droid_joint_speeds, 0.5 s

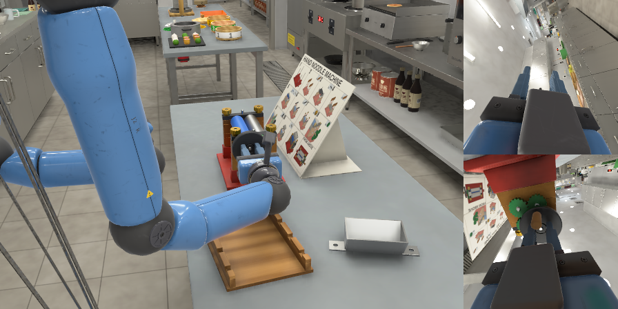R joints 2 1 80 97 -54 78, 564 -57 124, 63 78 0, -78 63 -1, 23. L joints -42 -8 97 -96 -108 -36, 392 212 194, 40 91 10, -49 30 -82, 42. Torso joints 731. Base. Camera -224 -733 600, 66 62 -42, 67 -74 -4

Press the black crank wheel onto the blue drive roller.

[0.06, -0.06, 0.07, -0.02, -0.06, 0.02, 0.75, 0.02, 0.00, 0.00, 0.01, 0.02, 0.00, 0.55, 0.000, 0.002, 0.002, 0.008]
